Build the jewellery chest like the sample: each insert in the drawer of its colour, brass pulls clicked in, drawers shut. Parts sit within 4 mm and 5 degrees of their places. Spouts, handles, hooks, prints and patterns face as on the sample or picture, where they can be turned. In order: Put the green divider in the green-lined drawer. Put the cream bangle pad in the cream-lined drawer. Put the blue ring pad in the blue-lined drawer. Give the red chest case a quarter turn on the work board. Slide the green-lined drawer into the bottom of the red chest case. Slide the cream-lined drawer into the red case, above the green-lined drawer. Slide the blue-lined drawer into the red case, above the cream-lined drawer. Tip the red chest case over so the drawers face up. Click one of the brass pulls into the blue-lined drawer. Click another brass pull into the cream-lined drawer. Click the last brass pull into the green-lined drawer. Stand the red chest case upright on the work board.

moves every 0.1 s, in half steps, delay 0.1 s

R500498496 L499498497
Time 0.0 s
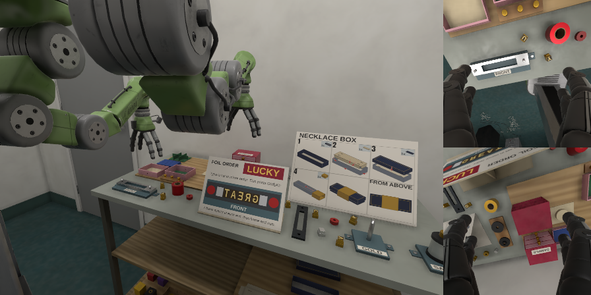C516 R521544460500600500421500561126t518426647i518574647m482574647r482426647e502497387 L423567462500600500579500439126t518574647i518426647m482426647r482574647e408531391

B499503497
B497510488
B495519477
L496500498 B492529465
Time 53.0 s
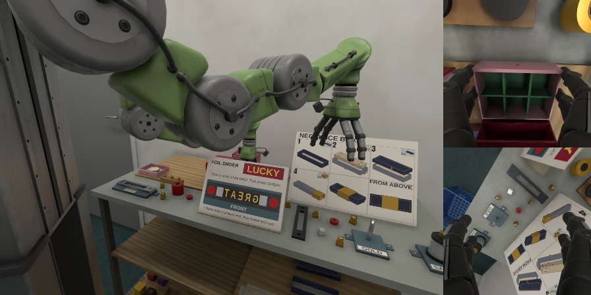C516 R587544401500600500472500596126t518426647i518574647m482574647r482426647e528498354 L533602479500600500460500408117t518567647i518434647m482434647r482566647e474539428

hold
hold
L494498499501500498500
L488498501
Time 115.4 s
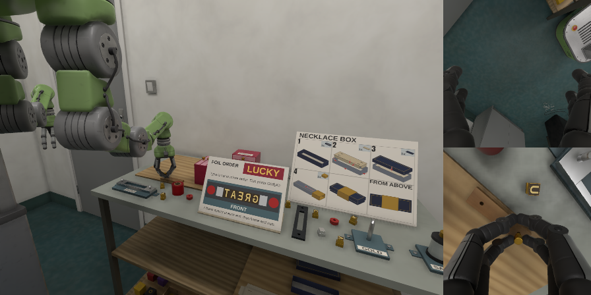C516 R437601484500600500407500464000t518494646i518506646m482515646r482488646e431541406 L283575516501600500543500410126t518584640i518416641m482416641r482584641e319528450

R565430471t500501499
R582430466
R595434468
R603440474
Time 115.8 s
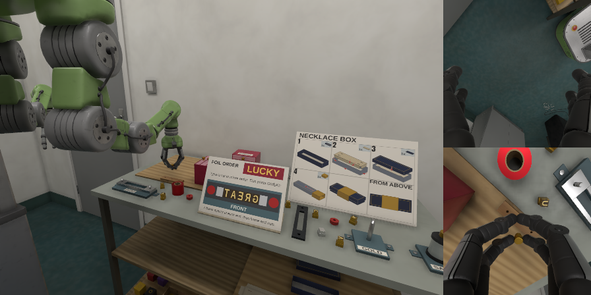C516 R451586478500600501407500464000t518493646i518507646m482515647r482488646e436535403 L283575516501600500543500410126t518584640i518416641m482416641r482584641e319528450

R611446481
R613452491i500497499
R615464501
R613476509
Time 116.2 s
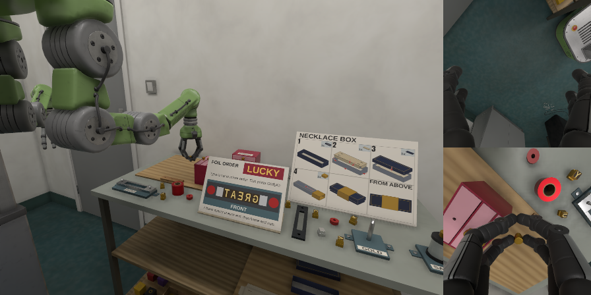C516 R477575476499600501407499464000t518493646i518507646m482515647r482488646e445528408 L283575516501600500543500410126t518584640i518416641m482416641r482584641e319528450

R601494515t500502499e552468540 Le500502500
R584510515
R557518511
R532518506
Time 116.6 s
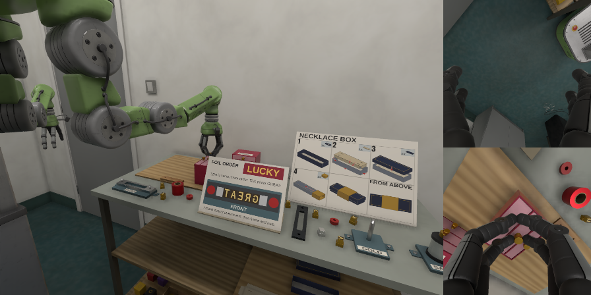C516 R496576479499600500407499463000t518493646i518507646m482515647r482488646e455523415 L283575516500600500543500410126t518584640i518416641m482416641r482584641e319529450

R512512503501500498500
R503504499
hold
hold
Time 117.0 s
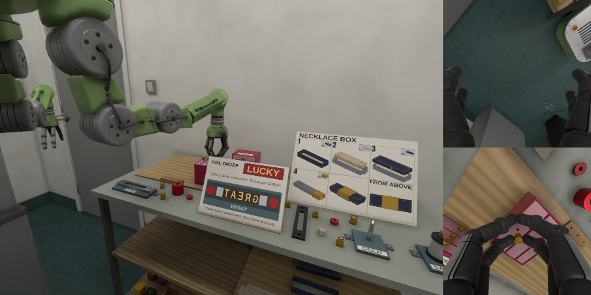C516 R497577480500600500407500463000t518493646i518507646m482515647r482488646e455524415 L283575516500600500543500410126t518584640i518416641m482416641r482584641e319529450

R501506498
R503512499
R503516499
R501516498
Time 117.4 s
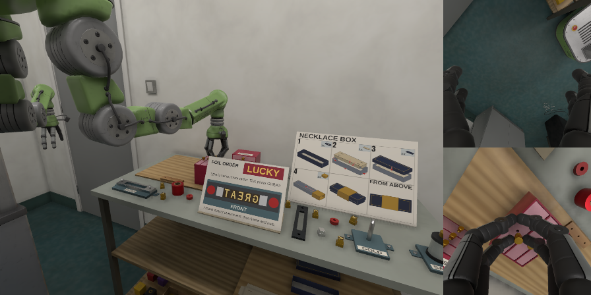C516 R497580480500600500407500463000t518493646i518507646m482515647r482488646e456525416 L283575516500600500543500410126t518584640i518416641m482416641r482584641e319529450

R502514496
R502508496
hold
hold
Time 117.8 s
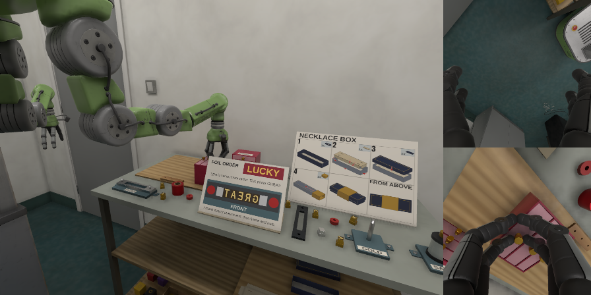C516 R498582480500600500407500463000t518493646i518507646m482515647r482488646e456526415 L283575516500600500543500410126t518584640i518416641m482416641r482584641e319529450

hold
R501502498t500501500i500498499r500504499
Rt500498500i500501500m500496499r500502499
Rt500490501i500510501m500502500r500495500
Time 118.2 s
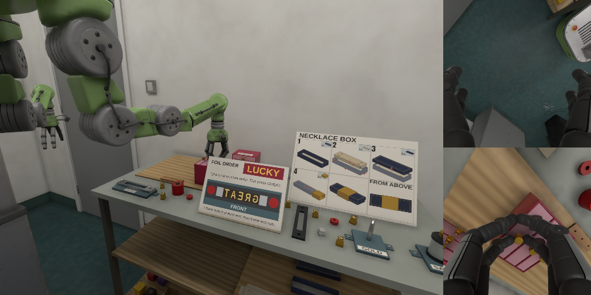C516 R498582480500600500407500463000t518493646i518507646m482515647r482488646e456526415 L283575516500600500543500410126t518584640i518416641m482416641r482584641e319529450

Rt500487501i500514501m500505500r500491500
Rm500506500r500491500
R499496497m500504500r500494500
R499486497r500498500
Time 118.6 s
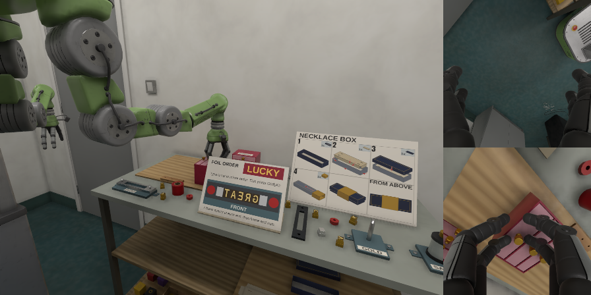C516 R498582480500600500407500463024t518480647i518520647m482521647r482479646e456526415 L283575516500600500543500410126t518584640i518416641m482416641r482584641e319529450

R499476497t500504500i500496500m500497500r500503500
R499474497t500506500i500495500m500495500r500505500
R497478496i500495500m500495500
R497486496t500506500i500495500m500495500r500505500
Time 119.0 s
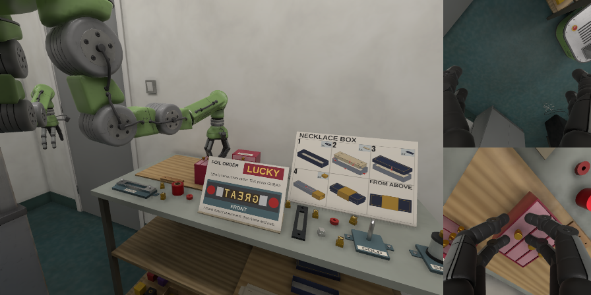C516 R497578480500600500407500463017t518484647i518517647m482518647r482482646e455524415 L283575516500600500543500410126t518584640i518416641m482416641r482584641e319529450

Rt500506500i500495500m500495500r500505500
R501504498t500506500i500495500m500495500r500505500
R501510498t500506500i500494500m500495500r500505500
R502512496t500505500i500494500m500495500r500505500
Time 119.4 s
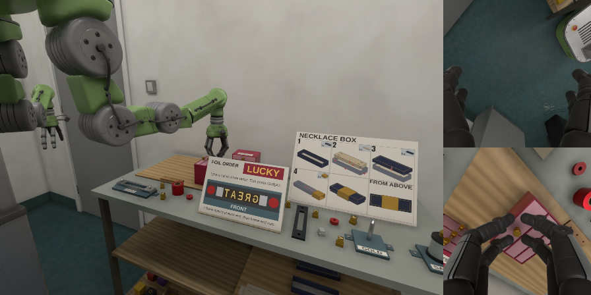C516 R497578480500600500407500463004t518491647i518511647m482512647r482488647e455524416 L283575516500600500543500410126t518584640i518416641m482416641r482584641e319529450

R500512496t500504500i500494500m500495500r500505500
R499512497i500495500m500495500r500505500
R499514497i500496499m500494500r500505500
R500516496t500505498i500493497m500494498r500506498
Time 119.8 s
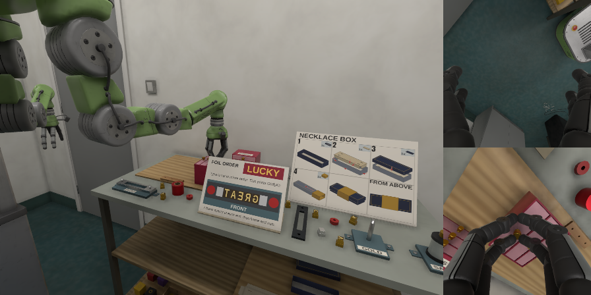C516 R497579480500600501407501463000t518494648i518507648m482509648r482491647e455525415 L283575516501600500543500410126t518584640i518416641m482416641r482584641e319529450

Ri500493496m500493497
R501516498i500493497
Ri500493497r500507497
hold
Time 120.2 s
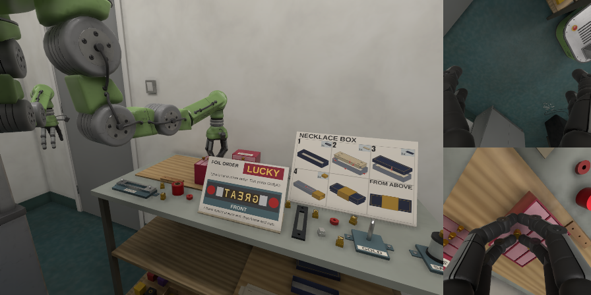C516 R497579480500600501407501463000t518495647i518507647m482510647r482491647e455526415 L283575516501600500543500410126t518584640i518416641m482416641r482584641e319529450

R500512496t500500498i500497498m500496498r500503498
R500508496t500492499i500506499m500504499r500495499
R499504497t500486499i500513499m500510500r500490500
R499496497t500487500i500513500m500511501r500489501
R500486496498500499500m500510501r500491501
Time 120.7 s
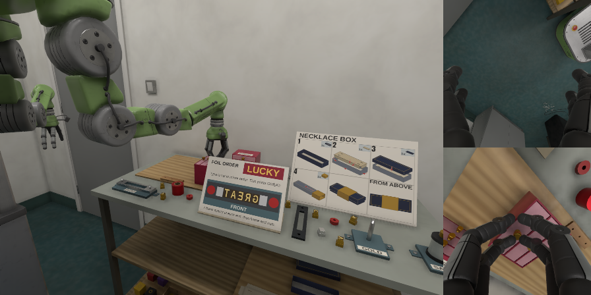C516 R497580480500600500407500463018t518482646i518516646m482517646r482484646e455525415 L283575517500600500543500410126t518584640i518416641m482416641r482584641e319529450

R496476494499498497500m500504500r500496500
R486472493495492491500m500501500
R475474492490484484500
R462478495485474475500
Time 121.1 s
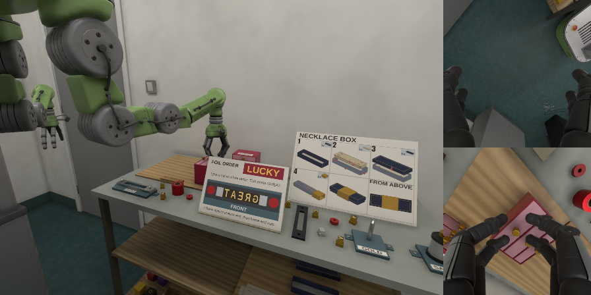C516 R494574479506600497410504458025t518479646i518520646m482521647r482480646e452523415 L283575516500600500543500410126t518584640i518416641m482416641r482584641e319529450

R453484496480468468500t500498500i500503500m500502500r500497500
R451492501473464463500t500492500i500508500m500508500r500492500
R454498505469462463500t500487500i500513500m500513500r500487500
R457502511466464464500t500483500i500517500m500517500r500483500
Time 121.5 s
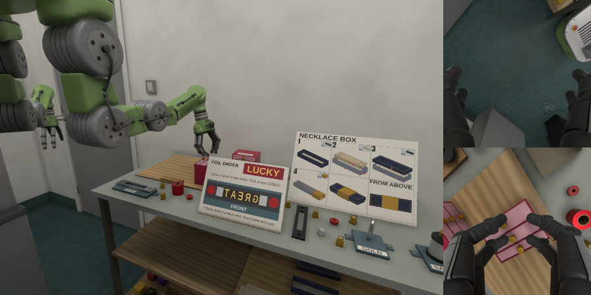C516 R486572479530594486424515437034t518475647i518525647m482525647r482475646e441522416 L283575516500600500543500410126t518584640i518416641m482416641r482584641e319529450

R462506515466466464500t500483500i500518500m500518500r500482500
R468514520465470466500t500482500i500519500m500519500r500481500e462504542
R472518527464474468500t500482500i500519500m500519500r500481500e466516553 Le499500502
R476526533464478468500t500482500i500519500m500519500r500481500
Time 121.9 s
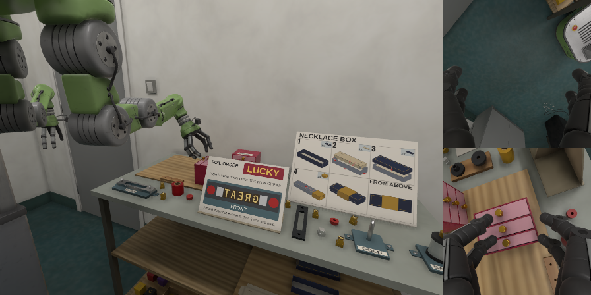C516 R479574484560575472447512416083t518450647i518549647m482549647r482451647e433523424 L283575516500600500543500410126t518584640i518416641m482416641r482584641e319529450

R477534535465480470500t500486500i500519500m500519500r500481500
R482542533473484474500t500485500i500518499m500518499r500482499
R488548530479488479500t500486499i500513499m500513499r500487499
R493544519486494487500t500492500r500493500
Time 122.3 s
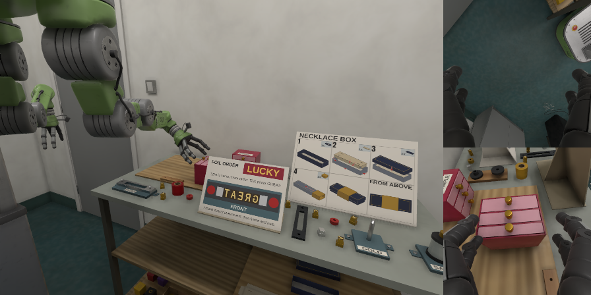C516 R475581491576556466458502409122t518432647i518570647m482570647r482430647e427523440 L283575516500600500543500410126t518584640i518416641m482416641r482584641e319529450

R498532510494496493500t500497500
R501518503
hold
hold
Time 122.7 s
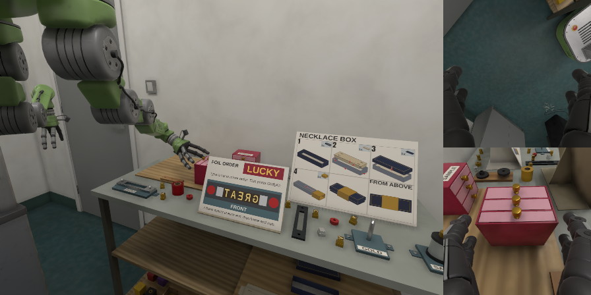C516 R474587493580550465460500408126t518426647i518574646m482574646r482426647e426524444 L283575516500600500543500410126t518584640i518416641m482416641r482584641e319529450

hold
R500498496500500500500
Rt500496498i500503499m500503499r500497498
Rt500488493i500512494m500512494r500488493
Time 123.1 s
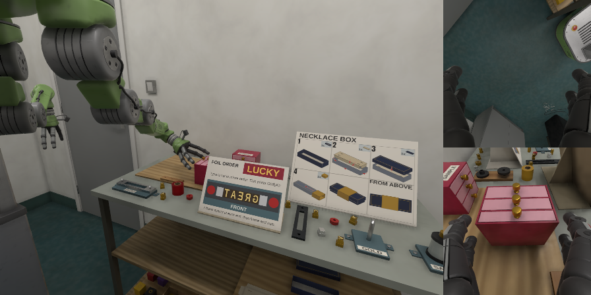C516 R474587493580550465460500408126t518426646i518575646m482575646r482426647e426524444 L283575516500600500543500410126t518584640i518416641m482416641r482584641e319529450

R502498496t500479486i500521487m500521487r500479487
Rt500477483i500524484m500524484r500476484
Ri500518487m500518487r500482487
hold
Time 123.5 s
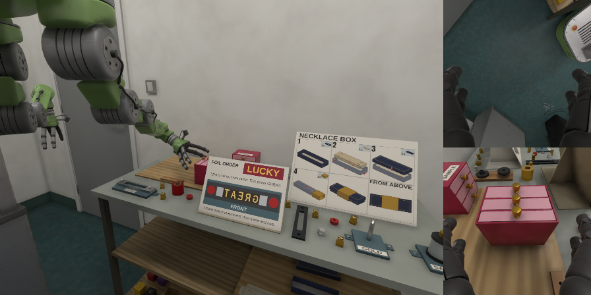C516 R474587493579550466460500408126t518403631i518596633m482596634r482404634e426524444 L283575516500600500543500410126t518584640i518416641m482416641r482584641e319529450

hold
hold
R502500496t500502501i500498501m500498501r500502501
Rt500508506i500491505m500492505r500508505e502506501
R504500495t500512509i500487508m500487508r500513508
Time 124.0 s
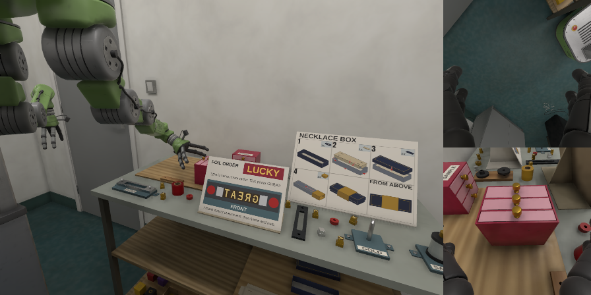C516 R474587493579550466460500408126t518400628i518599631m482600630r482401631e426524444 L283575516500600500543500410126t518584640i518416641m482416641r482584641e319529450

R508502493t500511509i500487508m500487508r500513508e504514495
R514506489t500512509i500489508m500488508r500511508e507522490
R520510485t500504503i500496504m500495504r500505504
R527514484t500504503i500496503m500496503r500504503
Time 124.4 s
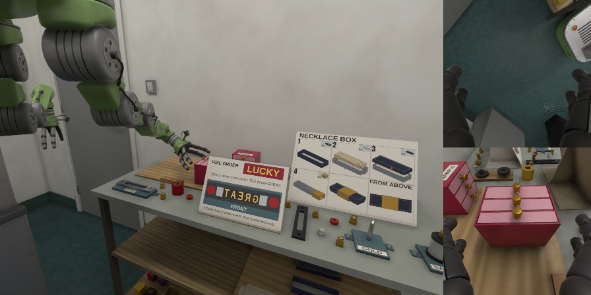C516 R477588492579550465460500408126t518414640i518585640m482586639r482415640e428528442 L283575516500600500543500410126t518584640i518416641m482416641r482584641e319529450

R531518481t500501500i500497501r500504501
R527516484t500506503i500489505m500490505r500511505
R519510489t500503502i500497502m500495503r500503502
R510504494t500507505i500493504m500492505r500506504
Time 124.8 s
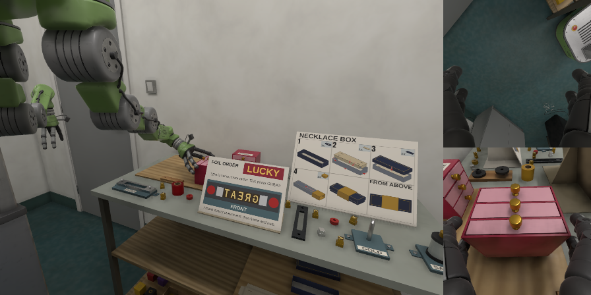C516 R482592490579550465460500408126t518419642i518578644m482580643r482422644e430531440 L283575516500600500543500410126t518584640i518416641m482416641r482584641e319529450

Rt500509504i500491502m500490503r500508502
Rt500510504i500497501m500489503r500499500
R502500496t500500499i500497502m500495502r500504502
Rt500504501i500488504m500489504r500515505
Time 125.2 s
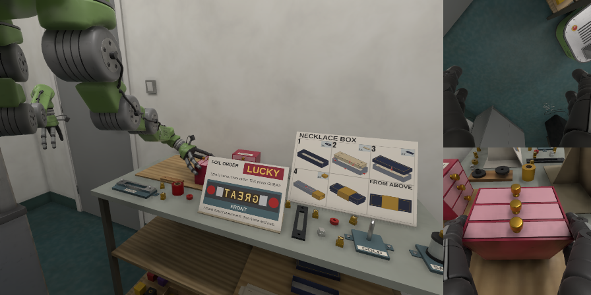C516 R483592490580550466460500408126t519426645i518575645m482573646r482423645e431531439 L283575516501600500543500410126t518584640i518416641m482416641r482584641e319529450

Rt500510503i500475507m500479506r500528507
R502498496t500512504i500475506m500476506
R504492497502502501500
R505484498503504504500t500510503i500480505m500480505
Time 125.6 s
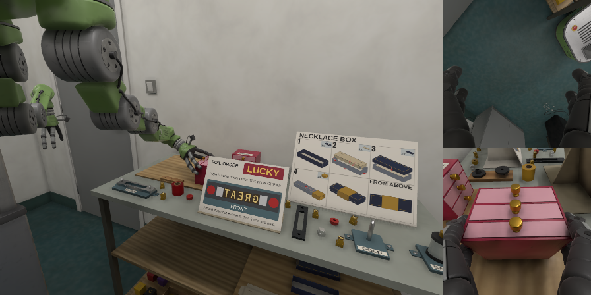C516 R483592490579550465460500408126t519427646i518570647m482570647r482428646e431531440 L283575516501600500543500410126t518584640i518416641m482416641r482584641e319529450

R510468502505512509500i500481505
R517456506508522515500
R524450509516532523500
R529454509519540529500
